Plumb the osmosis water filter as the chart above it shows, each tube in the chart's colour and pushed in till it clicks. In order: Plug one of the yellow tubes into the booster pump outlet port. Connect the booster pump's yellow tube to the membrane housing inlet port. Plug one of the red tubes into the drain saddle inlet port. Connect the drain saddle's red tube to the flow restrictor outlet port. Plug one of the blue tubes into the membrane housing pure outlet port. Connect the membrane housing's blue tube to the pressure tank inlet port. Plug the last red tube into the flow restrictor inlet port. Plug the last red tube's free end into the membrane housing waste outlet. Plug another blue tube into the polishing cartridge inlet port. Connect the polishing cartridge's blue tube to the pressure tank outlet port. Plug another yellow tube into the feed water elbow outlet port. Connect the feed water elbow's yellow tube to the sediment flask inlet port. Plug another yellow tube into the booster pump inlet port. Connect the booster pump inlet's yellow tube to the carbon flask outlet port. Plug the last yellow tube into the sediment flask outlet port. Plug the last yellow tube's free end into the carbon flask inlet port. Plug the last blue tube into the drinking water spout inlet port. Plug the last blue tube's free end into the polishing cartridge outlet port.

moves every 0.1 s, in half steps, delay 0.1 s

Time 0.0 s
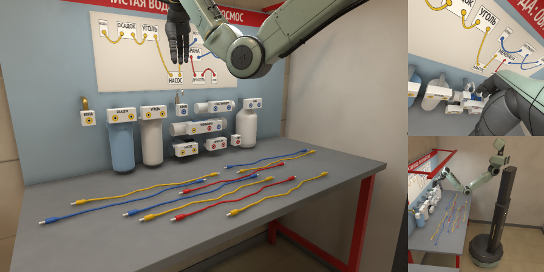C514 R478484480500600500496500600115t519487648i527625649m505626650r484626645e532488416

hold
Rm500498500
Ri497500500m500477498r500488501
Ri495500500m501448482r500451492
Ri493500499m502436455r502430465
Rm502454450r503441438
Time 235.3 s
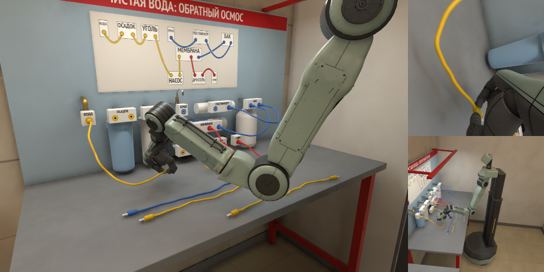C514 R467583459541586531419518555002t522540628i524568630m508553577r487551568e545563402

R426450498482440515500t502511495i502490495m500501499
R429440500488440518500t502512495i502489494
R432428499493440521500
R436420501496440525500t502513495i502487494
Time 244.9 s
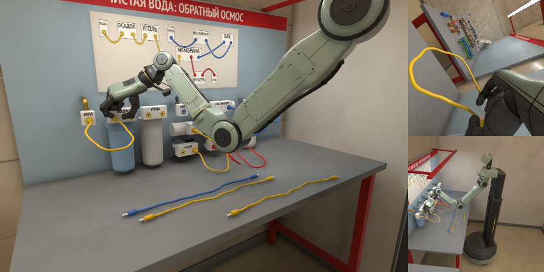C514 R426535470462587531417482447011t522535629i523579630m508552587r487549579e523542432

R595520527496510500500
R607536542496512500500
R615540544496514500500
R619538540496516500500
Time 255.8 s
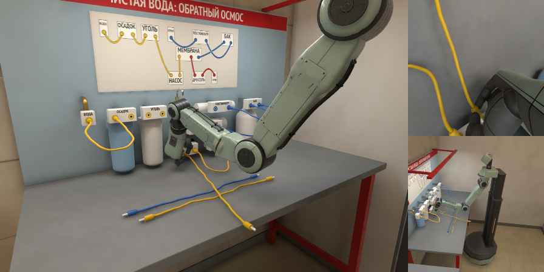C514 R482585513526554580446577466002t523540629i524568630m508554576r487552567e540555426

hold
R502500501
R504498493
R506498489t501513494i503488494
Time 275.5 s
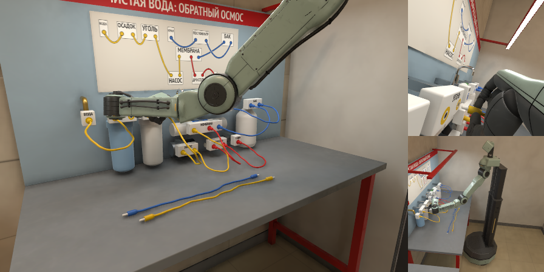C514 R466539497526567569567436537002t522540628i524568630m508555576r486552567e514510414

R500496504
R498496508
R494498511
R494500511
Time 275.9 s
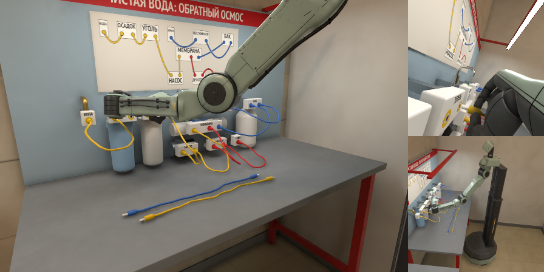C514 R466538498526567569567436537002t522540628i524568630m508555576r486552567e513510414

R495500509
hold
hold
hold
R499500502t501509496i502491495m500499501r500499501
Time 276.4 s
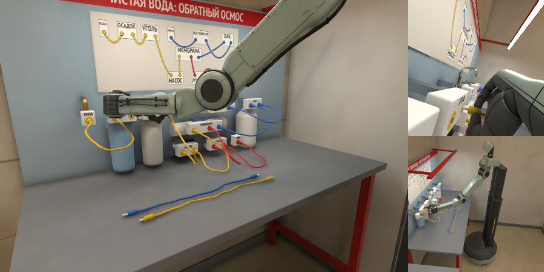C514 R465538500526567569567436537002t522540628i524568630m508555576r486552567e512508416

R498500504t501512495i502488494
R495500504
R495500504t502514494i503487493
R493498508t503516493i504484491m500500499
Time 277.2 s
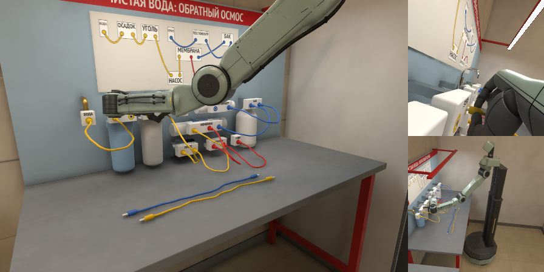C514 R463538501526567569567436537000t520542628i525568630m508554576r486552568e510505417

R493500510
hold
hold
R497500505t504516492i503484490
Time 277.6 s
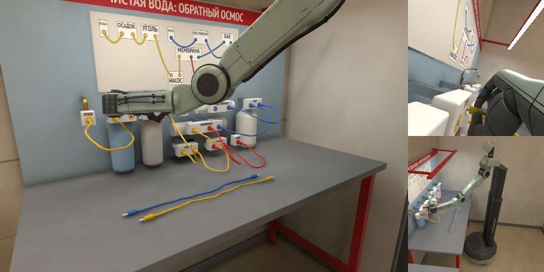C514 R463538502526567569567436537000t520542628i525568631m508554576r486552568e509505417

R500500500t501503499i501497499
R501500498t500499500i499500500
Ri499501500
R502500496t499499500
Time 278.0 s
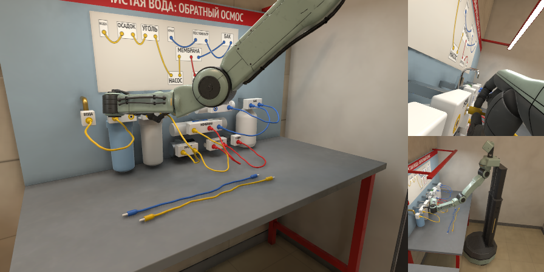C514 R464538501526567569567436537002t520540628i524569631m508554576r486552568e510506417

R507500492i500501499
R510504490t500496499i500504499
R514508492t500496499i499504500
R509506496m500500501r500499501
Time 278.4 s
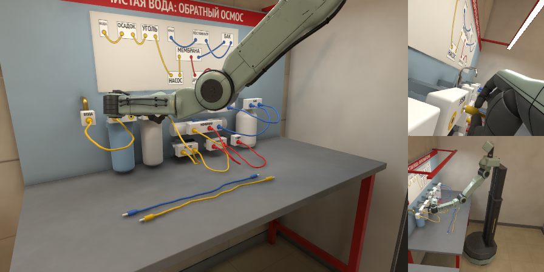C514 R465538500526567569567436538006t520538628i524572630m508554576r486552568e512508416

Rt501500500i499502500m500499507r500498505
R500500500t502502501m500498509r500497508
Ri500501500m500498509r500497508
Rm500500507r500499506
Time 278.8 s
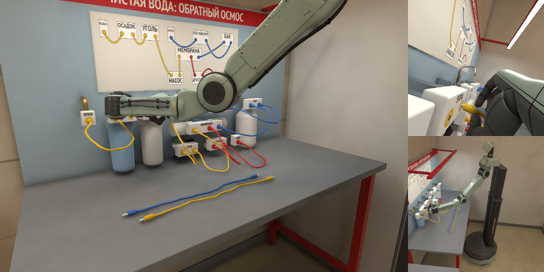C514 R466539499526567569567436538007t521537628i524575630m508552583r486549574e513509415

Rr500500504
Rm500501503
hold
R501500498i500499500
Rt500503500i500495500
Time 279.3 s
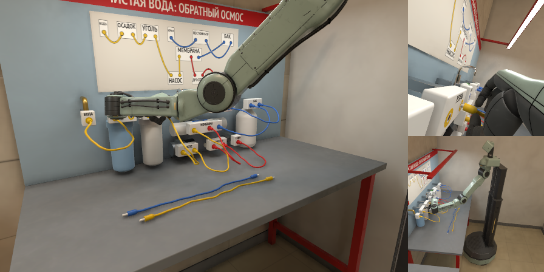C514 R466539499526567569567436538007t522538629i524575631m508552589r486549579e513509415

Rt500504500
Ri500495500
Rt501503500i501495500
R502500501t501498500i501495500
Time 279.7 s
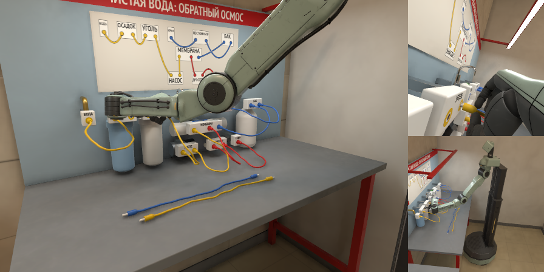C514 R466539499526567569567436538001t522541629i524570631m508552589r486549579e513509415

Ri501495500
Rt501507497i501494496m500500499r500500499
Rt501515494i502489493m500500496r500500496
Rt501515494i502489493
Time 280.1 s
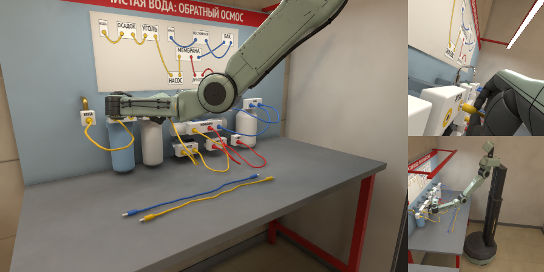C514 R466539499526567569567436537000t522540629i525565631m508552589r486549579e513510415

Rm500500496r500500496
Rt502514494i503488493m500500496r500500497
R497500501t502514493i503487493m500500496r500500497
R492500507t502516492i501485491m500500496r500501497
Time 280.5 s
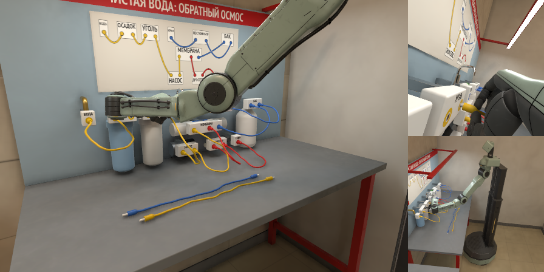C514 R466539499526567569567436537000t523543628i527566631m508552584r486549574e514510415

R483500514t501518490i498482489m500500496r500501497
R481500517t504520489i504481488m500500496r500501497
R480500521t505522488i505479486r500501497
R478500524t505524486i505476484m500501498
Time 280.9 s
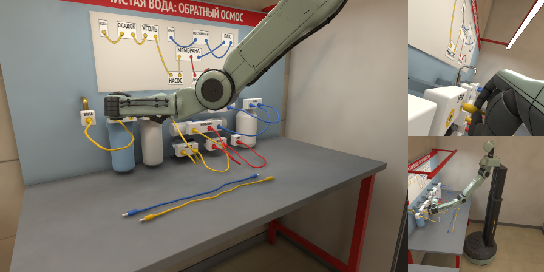C514 R466539500526567569567436537000t520544628i525566631m508552579r486550570e511507416

R477502526t507526484i506475482m500501498r500501498
R479504523t507526484r500501499
Rm500501499
R488502514
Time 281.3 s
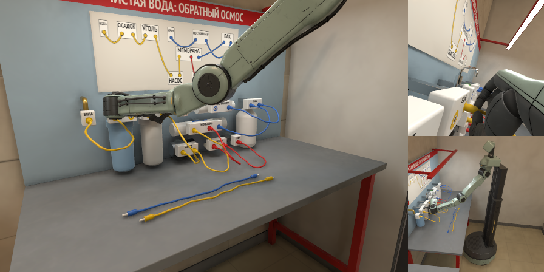C514 R464539501526567570567436536000t519545628i525567631m508553576r486551568e509504417

R498502504
R502502501
hold
hold
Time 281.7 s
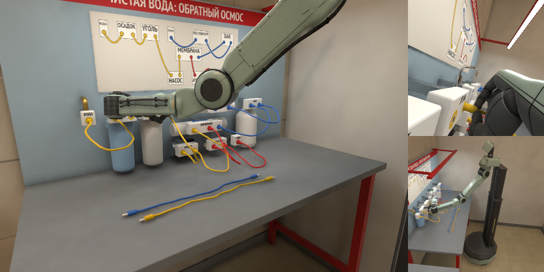C514 R465539500526567570567436537000t520544628i525566630m508554576r486551568e512508416

R499500502
R500500500t505520488i505480487m500499502r500500502
Rt503506496i501495495m500498508r500499506
R500498496t502494501i499508500m500499508r500497509
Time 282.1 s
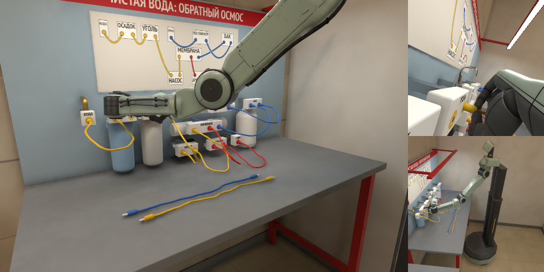C514 R465539500526567569567436537000t521544628i525566630m508554576r486551568e512508416

R498484474t502491501i499511500m500498507r500499507
R496472448500498500500t500490502i498512501m500500503r500499506
R495484429492492502500t500495500i499506501m499500506
R492506418485482503500i500501500
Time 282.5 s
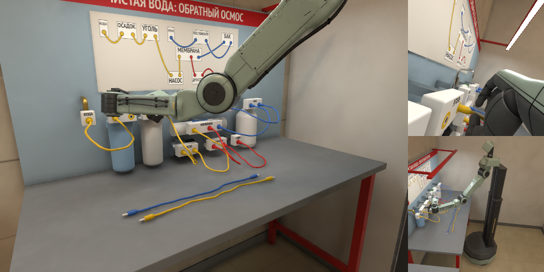C514 R464536495525567569567436538009t523536629i524577630m508551585r486549577e513510412

R490526415477474504500t500501499
R491540416473468504500
R493546417471462503500i500499500
R498550417470456502500
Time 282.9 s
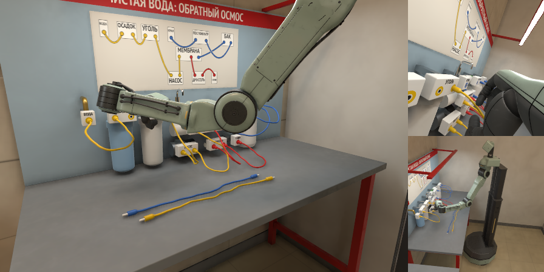C514 R461542473508580559557448564011t522535629i524578630m507552590r486549579e529524399

R502552417468452501500
R507556417469448499500
R508558418469444499500
R513558423470442500500
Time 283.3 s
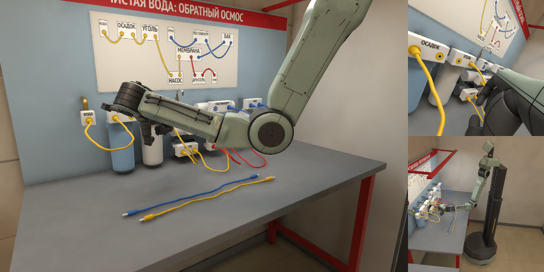C514 R461553456492591540531464588010t522535629i524578631m507552590r486549579e544531394

R517558423472442501500
R520558422473442504500
R525558420474444506500
R531558419472444510500
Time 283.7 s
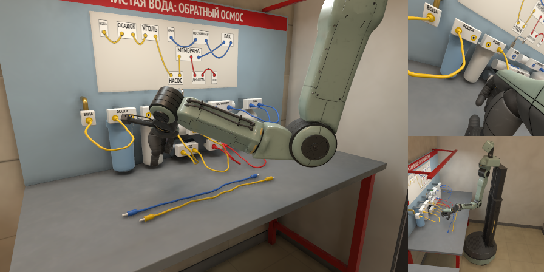C514 R464568434478597510484486598010t522535629i524578631m507552590r486549579e572538391

R533560422472450514500
R532558433475460516500
R527558446481472515500
R516560470488484509500
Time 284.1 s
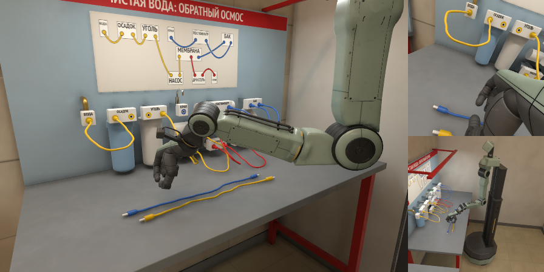C514 R470579418471595486454499589010t522535629i524578631m507552590r486549579e589538388

R507554490493494505500
R501530498
R500510500
R502502501
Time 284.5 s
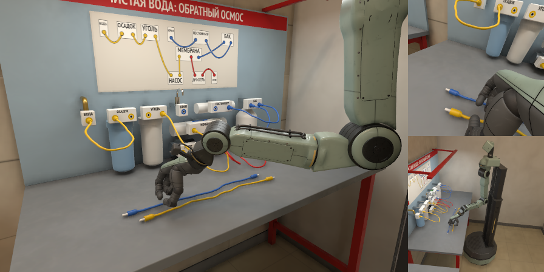C514 R472589414468592478447502585010t522535629i524578631m507552590r486549579e595537387

hold
hold
R481512489500496500500
R463526480501492503500
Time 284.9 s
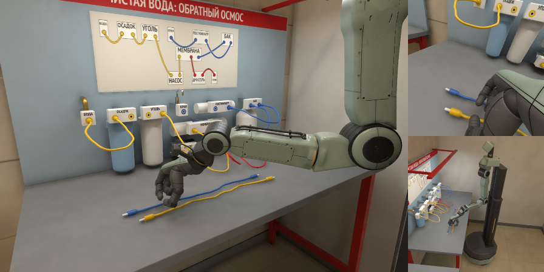C514 R473589414468592478447502585010t522535629i524578631m507552590r486549579e595537387

R461532476501492503500
R469534481499494502500t500501500i500498500
R480532487t500504500i501495500
R492530493500498500500
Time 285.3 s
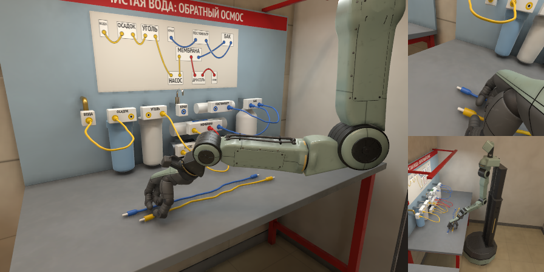C514 R464596409468592476442501582010t522536629i524577631m507552590r486549579e588538389

R496518498i501495500
R500506500t500502500i500495500
hold
Rt499499500i499500500
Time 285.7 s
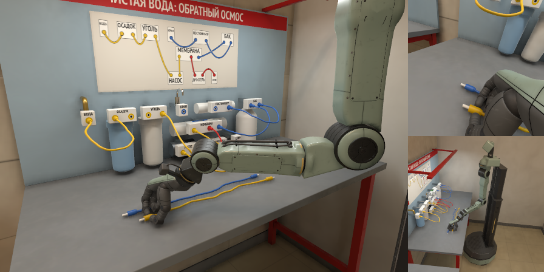C514 R464599408468592476442501581003t523539628i525571630m507552590r486549579e587538389

Rt500502499i501497498m500500499r500500499
Rt500507497i501492496m501500496r500500496
R503502499497500501500t501511495i502489494
R500482500495502504500i502490495m500500496r500500496
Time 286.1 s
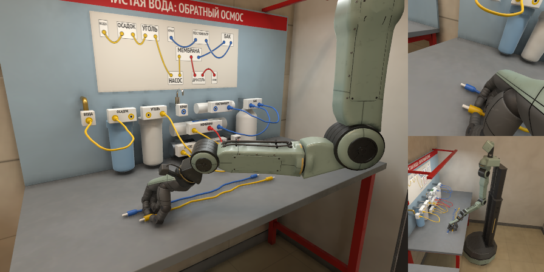C514 R464599408468591475442501581001t523540627i525569629m508552587r486549577e588538389

R500458504491504509500t501511496i502489495m500500496r500500497
R498442512481510510500t501507498i501492497m500500496r500500497
R497438521473520508500t500504499i500496499m500500496r500501497
R494448531470530502500t501504499m500500496r500501497
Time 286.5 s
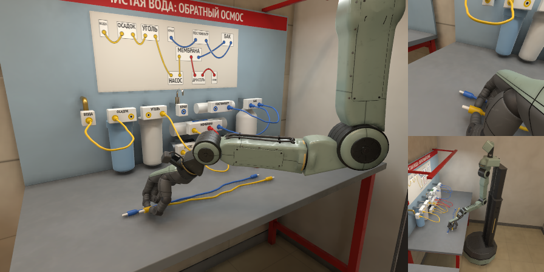C514 R463591409462587469445505583000t522541627i525568630m508552583r486549573e589538388

R492464539466536495500t501505498i501495497m500500496r500501497
R492470544461542492500t501507498i501493497m500500497r500501497
R495466547459546491500t501508497i501492496m500501497
R496464550459546491500t502509496i502491495r500501498
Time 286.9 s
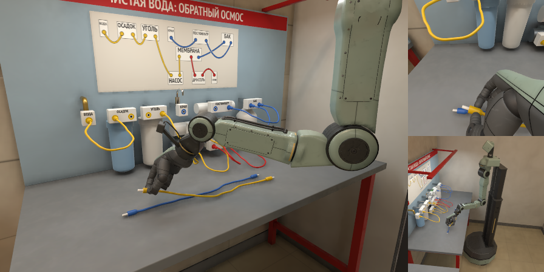C514 R461581417453578459469529591001t522540628i524568630m508552578r486550569e584538389

R497460551459546491500t502510495i502490494m500502499r500501499
R500456550459548491500t502512495i502489494
R499452552459548491500
R497448555462548491500t502513495i503488494
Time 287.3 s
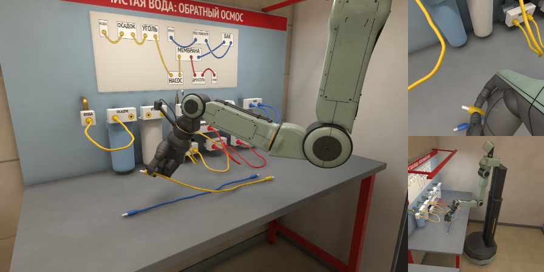C514 R461572428441567455504558581001t522541628i525568630m508554576r486551567e573538393

R497442560464548492500
R493436567463550496500
R485432574464552499500
R469430579469548503500
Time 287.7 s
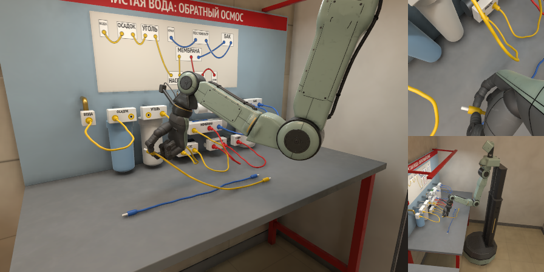C514 R459559441427557462533578553001t522541628i528568630m508554576r486552567e561536401

R452430581477544508500
R440440577487534511500
R438456568493522512500
R443470567496514511500
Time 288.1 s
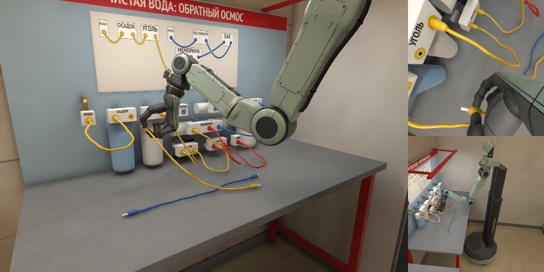C514 R449544459414547478542587525001t521541628i528567630m508554576r486552567e547530414

R450480566498510508500t504513494
R459490559500506504500
R470496547
R484500525
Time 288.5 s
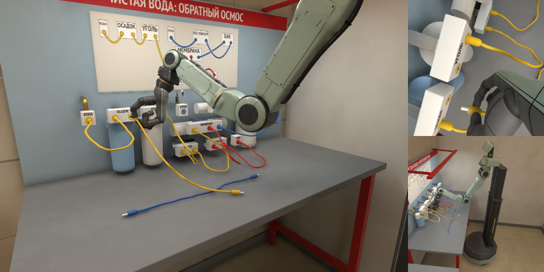C514 R437538474410541484538590519001t522541629i528567630m508554576r486552567e538523423

R496500507
Rt504511494i498490494m500500499
Rt504507497i497493497
Rt503506497i498495498
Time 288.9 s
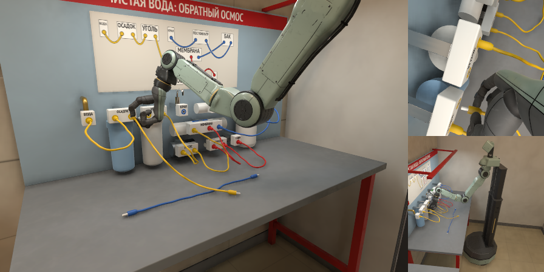C514 R435538477410541484538590520001t522541628i525568630m508554576r486552567e537522425

hold
Rt502506497
hold
hold
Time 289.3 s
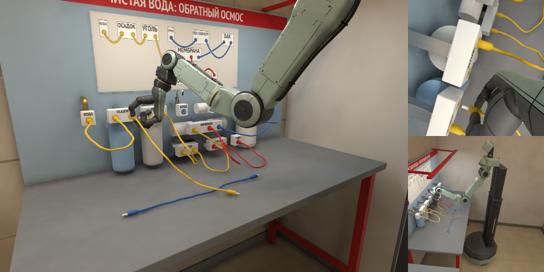C514 R435538477410541485538590520002t524541628i524568631m508554575r486552567e537522425

hold
hold
R501500503
R500500504
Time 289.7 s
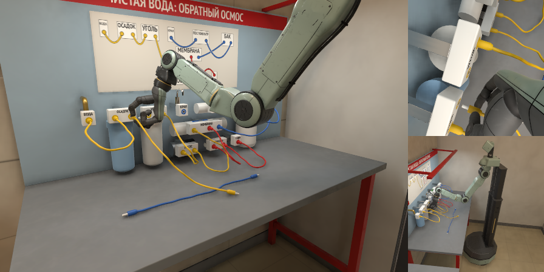C514 R435538477410541485538590520002t524540628i524568631m508554575r486552567e537522425

R498500508
R496498511
R494498511
R495500509
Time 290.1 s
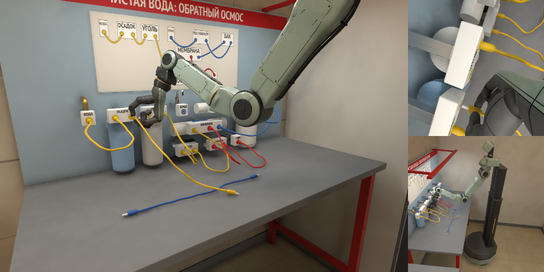C514 R435538479410541484538590520002t524540628i524568631m508554575r486552567e536521426

hold
R499500502
hold
hold
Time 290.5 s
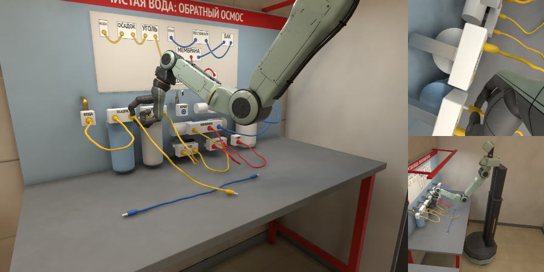C514 R434538480410541484538590520002t524541628i524568631m508554575r486552567e536520427

hold
Rt501507497i502493496m500500501
R497500501t501511496i502489494
R496500503t501512495i502488493
R494500506t502512495i502487493
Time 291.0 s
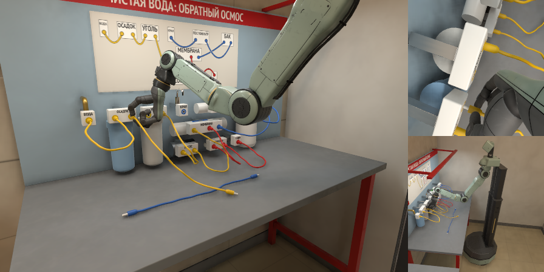C514 R434538480410541485538590520001t523541628i524568631m508554576r486552567e535520427

R495500509t502515493i503485491
R493498512t503517492i504483490
R490498515t504520490i504480488
R490496515t504522488i503478485
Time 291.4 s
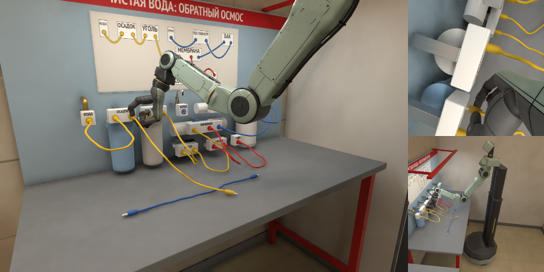C514 R433538482410541484538590520000t522542628i525568631m508554576r486552567e535519428

Rt505524486i505476484
Rt506525485i506475483
hold
hold
R498500504t503513494i503486493
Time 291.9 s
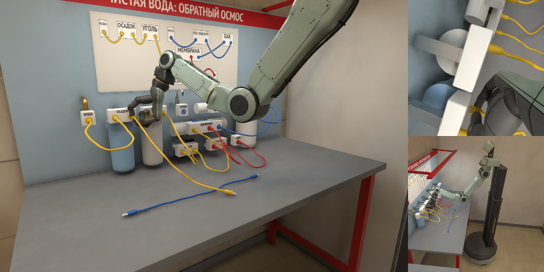C514 R433538482410541485538590520000t522542628i524568630m508554576r486552567e534519429

R500500500t500499500i500499500
R498500499i499500500
R498498499i499500500
R501498494t500500499i500500499
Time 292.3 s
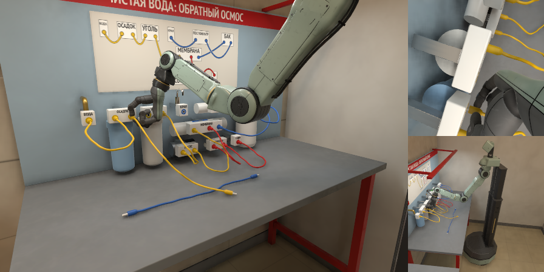C514 R433538482410541485538590520002t522540628i525569631m508554576r486552567e535519428

R504500489t500499499i500501499
R504502484t500496500i499503499
R502504483t500495500i499503499
R500502488t500498500i499503499
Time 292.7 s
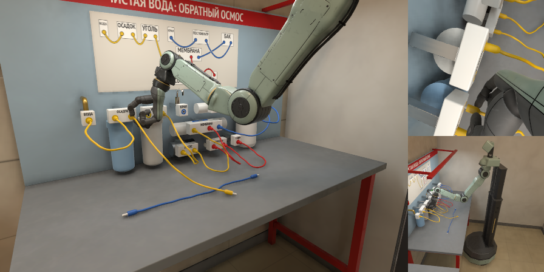C514 R434538480410541485538590520005t521539628i524572631m508554576r486552567e535520427

R500500496i499503500m500499504r500498504
Rt501502501m500500507r500497507
Ri500501501m500500507r500497508
Rm500500507r500499507
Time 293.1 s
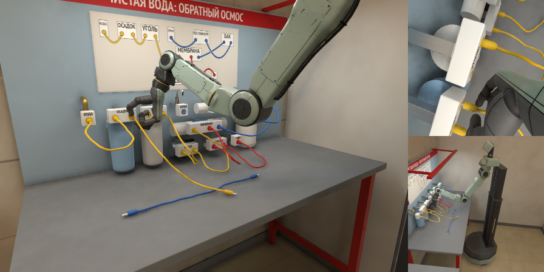C514 R434539478410541485538590520008t522537628i524575630m508554580r486549571e536521426

Rm500499506r500500505
Ri500498500m500499505r500500504
R502500501t500504500i500495500r500500502
hold
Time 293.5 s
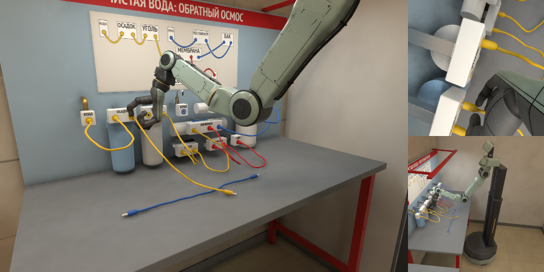C514 R434539478410541484538590520007t522538629i524575631m508553588r486548579e536521426

R500500500i501495500
Rt500502500i501495500
Rt500502500i501495500
Rt500503500i500500499
